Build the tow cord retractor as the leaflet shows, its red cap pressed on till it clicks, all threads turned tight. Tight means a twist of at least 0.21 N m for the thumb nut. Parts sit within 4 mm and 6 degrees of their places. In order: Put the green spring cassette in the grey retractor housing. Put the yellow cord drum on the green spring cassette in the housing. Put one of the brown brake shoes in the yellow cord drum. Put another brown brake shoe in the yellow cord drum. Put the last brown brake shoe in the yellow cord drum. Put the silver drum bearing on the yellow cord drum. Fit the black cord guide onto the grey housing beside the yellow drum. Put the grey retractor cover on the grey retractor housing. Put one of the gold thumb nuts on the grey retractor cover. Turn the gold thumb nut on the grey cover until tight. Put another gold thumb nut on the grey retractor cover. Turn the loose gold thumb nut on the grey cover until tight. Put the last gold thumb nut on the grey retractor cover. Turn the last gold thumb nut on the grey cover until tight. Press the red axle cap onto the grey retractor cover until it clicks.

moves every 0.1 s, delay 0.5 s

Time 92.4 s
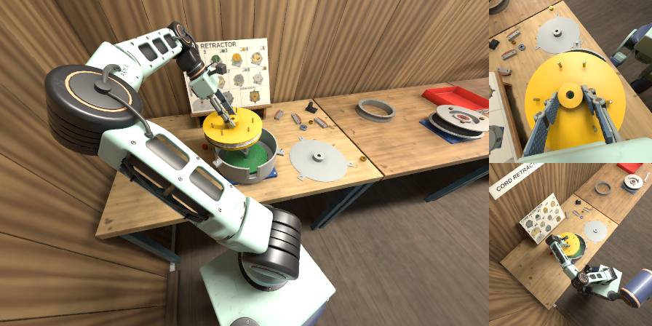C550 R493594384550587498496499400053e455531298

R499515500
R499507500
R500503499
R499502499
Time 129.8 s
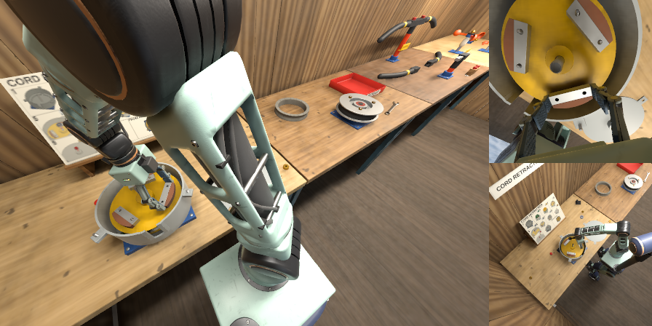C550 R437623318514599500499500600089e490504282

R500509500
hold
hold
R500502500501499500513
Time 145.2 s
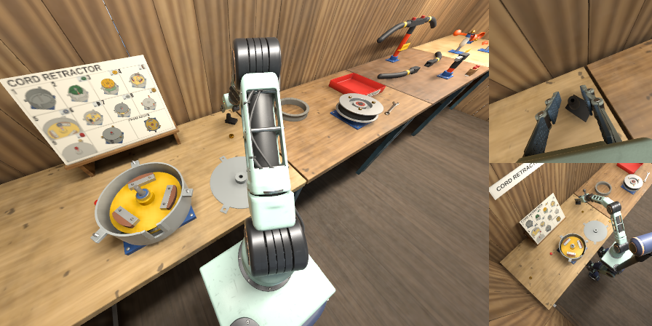C550 R480632460473571565592500538049e511532342

hold
R500501500
hold
R500501500499500500467
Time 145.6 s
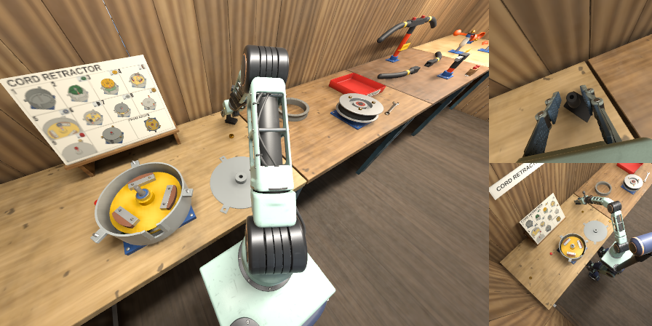C550 R480640460473571565592500539049e516537346

hold
hold
hold
hold
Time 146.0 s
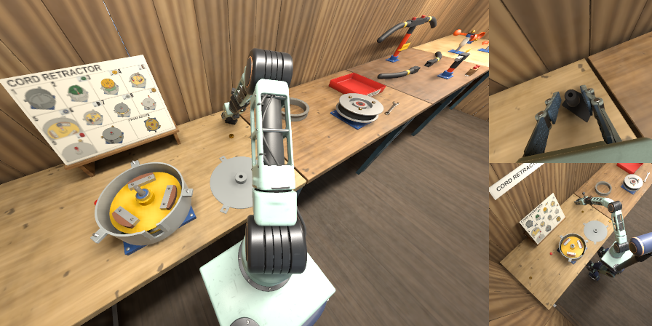C550 R480642460472571565592500539049e518538347

hold
hold
hold
R501485498
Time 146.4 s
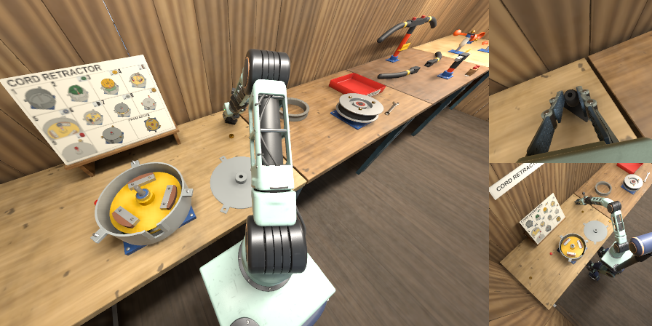C550 R480643460472571565592501539029e517538347

R503471494
R511464482
R518467470
R524469464
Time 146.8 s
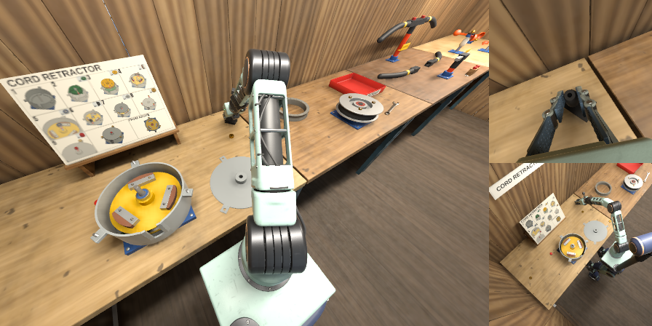C550 R480643460472571565592501539029e517538347

R523472463
R518479469
R514485477
R507492488
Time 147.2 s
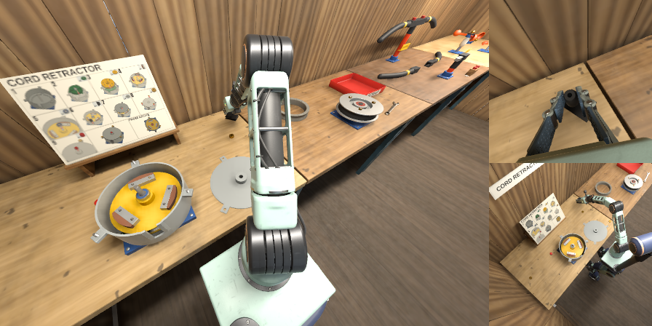C550 R483631454473571565592500539029e516531341

hold
hold
hold
R501500500
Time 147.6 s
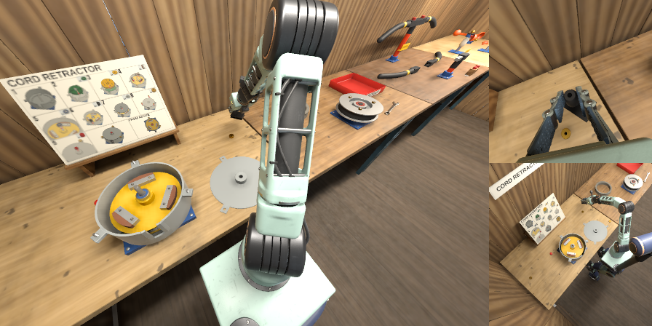C550 R492620441472571565592501538029e525517328

hold
B500501500
B499503500
B498506500
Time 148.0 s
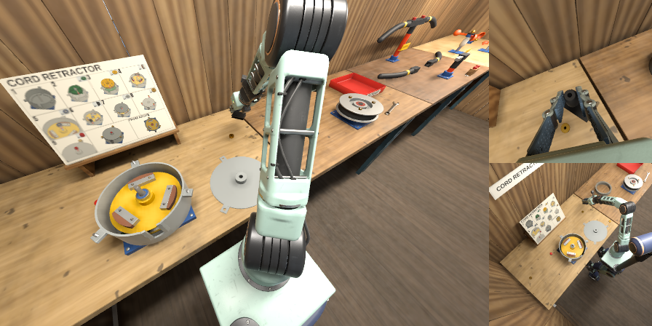C550 R493619439472571565592501539029e526515324

B498510500
B497514500
B496517500
B495519500
B494522500
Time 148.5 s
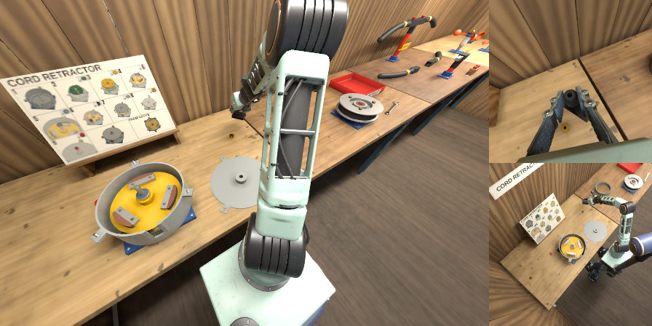C550 R493619439472571565592501539029e526515324

B493525501
B493527501
B493529500
B492532500
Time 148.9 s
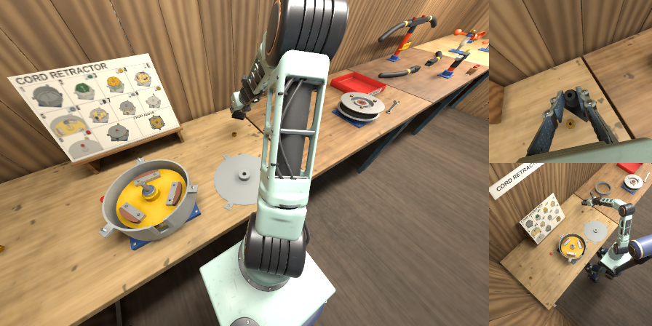C550 R493619439472571565592501539029e526515324

B491534500
B491536500
B491537500
B491538501
